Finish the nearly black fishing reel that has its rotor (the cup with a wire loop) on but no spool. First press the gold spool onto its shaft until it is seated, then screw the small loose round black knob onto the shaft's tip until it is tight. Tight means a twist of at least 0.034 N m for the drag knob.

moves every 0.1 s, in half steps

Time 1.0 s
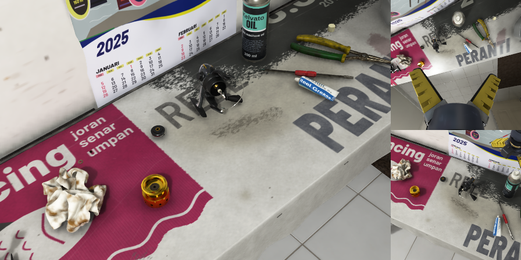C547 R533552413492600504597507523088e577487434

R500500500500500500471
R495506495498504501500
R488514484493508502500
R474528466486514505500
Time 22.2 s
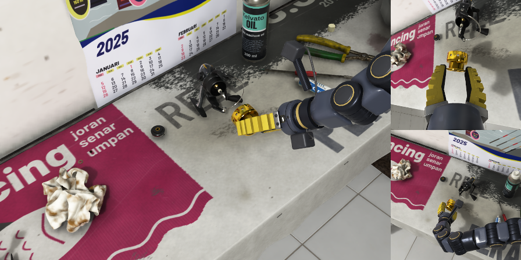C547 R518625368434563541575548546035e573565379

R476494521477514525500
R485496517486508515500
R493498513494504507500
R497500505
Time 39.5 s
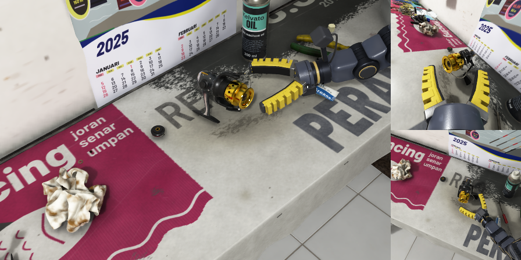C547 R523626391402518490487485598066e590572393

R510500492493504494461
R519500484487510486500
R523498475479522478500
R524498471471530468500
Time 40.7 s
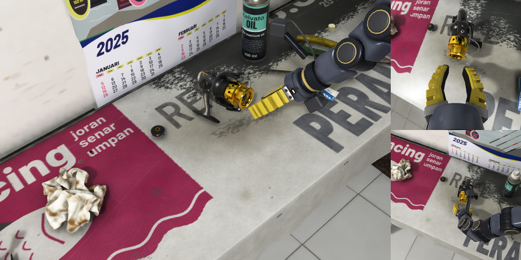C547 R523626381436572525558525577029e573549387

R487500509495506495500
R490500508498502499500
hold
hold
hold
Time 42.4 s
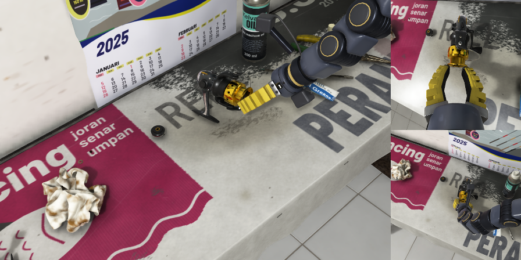C547 R519626383437573525560526576026e569548390

hold
R498502501
hold
hold
hold
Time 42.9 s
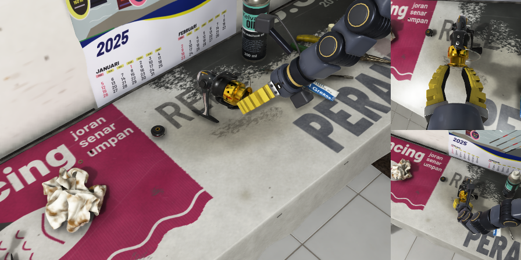C547 R519626383437573525560526576026e569548390

hold
R505500497500500500540
R509498496501496502540
R518494492506488508540
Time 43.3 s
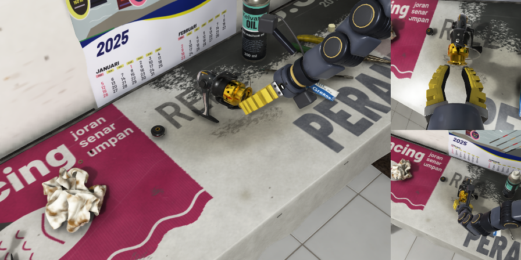C547 R520626383435572524558526577026e570548389

R527492492511476513540
R527492499519462521540
R523496508527454530536
R511502515532450535500
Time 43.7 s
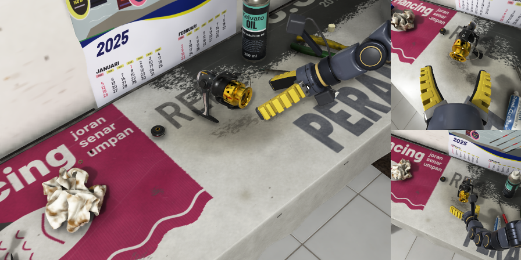C547 R526624383418556513528520594073e582551387

R496504524535450540500e547564510
R485506533537452542500e528572520
R478506529535456540500
R469504523530466535500
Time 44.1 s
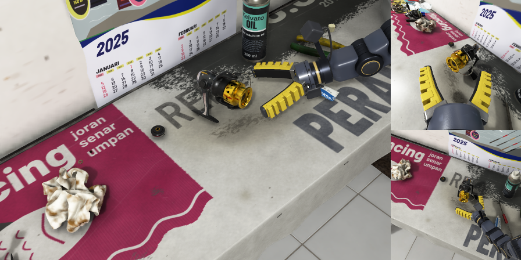C547 R522626389404527493491496600073e589565391

R465504516524476529500
R471504507514486518500
R479502503506494508500
R487502501
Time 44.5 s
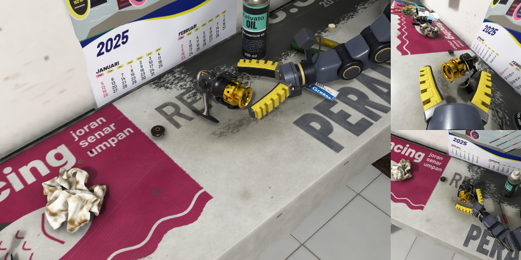C547 R516626391403517486483486598073e582572395

hold
hold
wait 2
R492504500
R482506497
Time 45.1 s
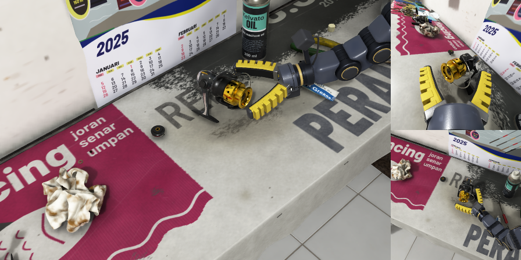C547 R515627391403517486483486598073e581573396

R472506497
R470506496
R478504496
R488502499
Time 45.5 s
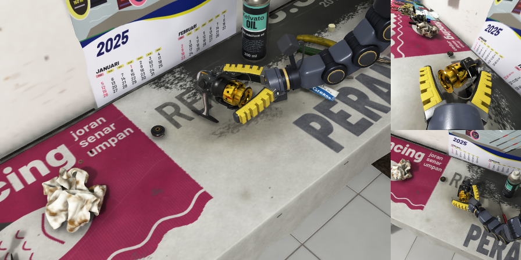C547 R510628390403517486484486598073e574574398

R494500498
R498500499
hold
hold
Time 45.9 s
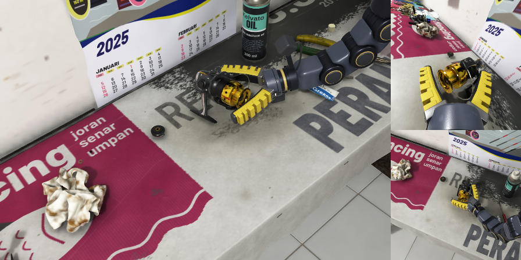C547 R509628390403517486483486598073e573574398

R500500500500500500469
hold
hold
hold
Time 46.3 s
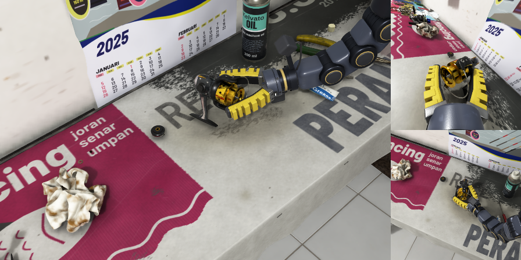C547 R509628390403517486483486598054e573574398

hold
hold
hold
hold
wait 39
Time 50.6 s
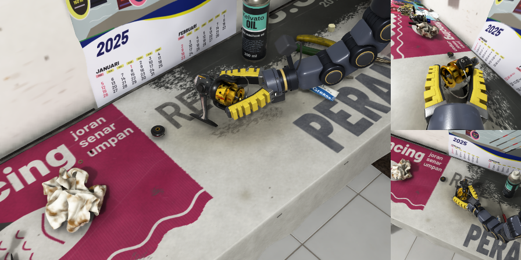C547 R509628390403517486483486598054e574574398

hold
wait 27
R500500500500500500513
hold
hold
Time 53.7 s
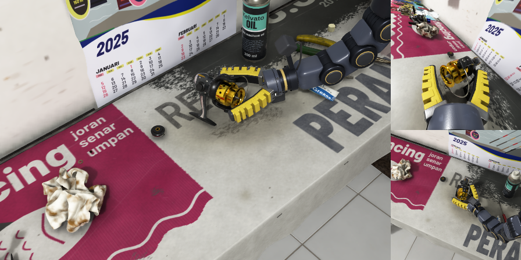C547 R509628390403517486484486598065e574574398

hold
R502498501
R510498503
R520496503
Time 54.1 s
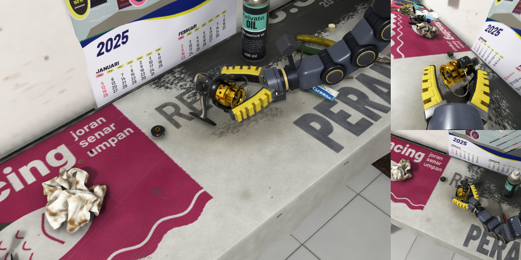C547 R510628390403517486483486598065e575573398

R538494504
R550492507
R546492506
R531494506
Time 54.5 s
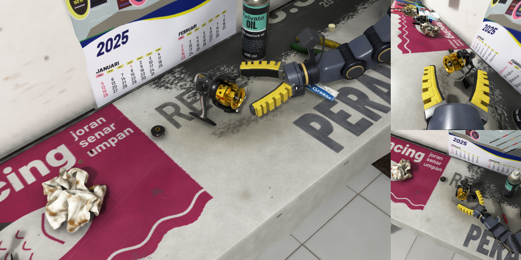C547 R519626392403518486483486598065e585573395

R516496502
hold
hold
R497486497500502500477
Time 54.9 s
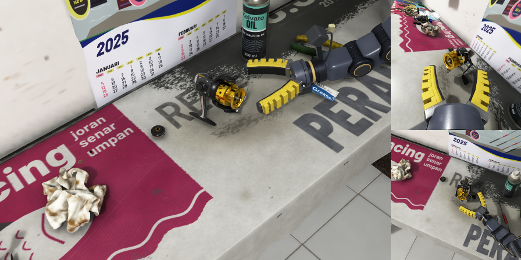C547 R521626392403518486483486598065e588573394

R493468496499504498500
R486442492496508493500
R478426488494514490500
R463428484495518488500
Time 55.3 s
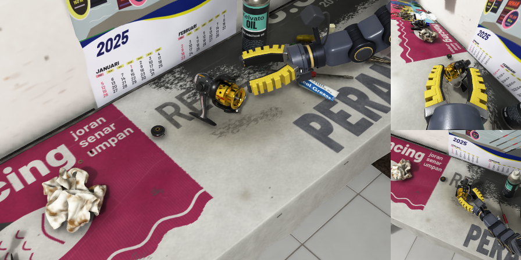C547 R518614390403521492489489599044e589561393

R448446476494522484500
R432470466490526483500
R422496459490526483500
R422522465492524483500
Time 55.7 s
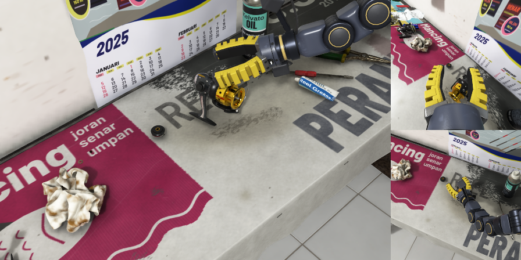C547 R504607383406533507506496600044e573550392

R435546473493522486500
R451574481494518490500
R462588486496514493500
R464582495497512495500
